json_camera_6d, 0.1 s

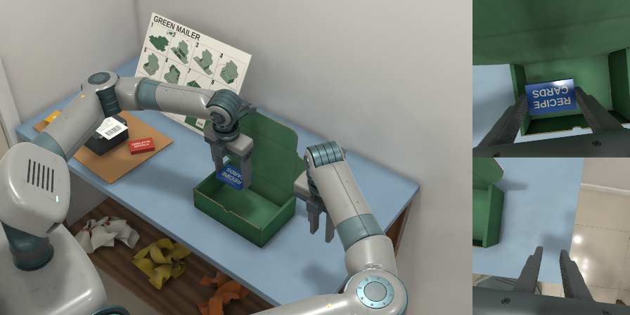R 204 177 1398, 9 66 74, 78 42 -47, 32. L -9 49 1614, 8 66 75, 78 42 -45, 84. Base. Camera 1237, 0 -74 -67
{"right": {"position": [0.204, 0.177, 1.398], "rotation": [0.622, -0.621, 0.477, 0.778, 0.421, -0.467], "gripper": 0.032}, "left": {"position": [-0.009, 0.049, 1.614], "rotation": [0.617, -0.623, 0.481, 0.783, 0.425, -0.455], "gripper": 0.084}, "base": [0.000, 0.000, 0.000]}

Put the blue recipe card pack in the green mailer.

{"right": {"position": [0.204, 0.177, 1.397], "rotation": [0.622, -0.621, 0.477, 0.778, 0.420, -0.467], "gripper": 0.032}, "left": {"position": [-0.004, 0.050, 1.613], "rotation": [0.617, -0.626, 0.476, 0.782, 0.421, -0.459], "gripper": 0.082}, "base": [0.000, 0.000, 0.000]}
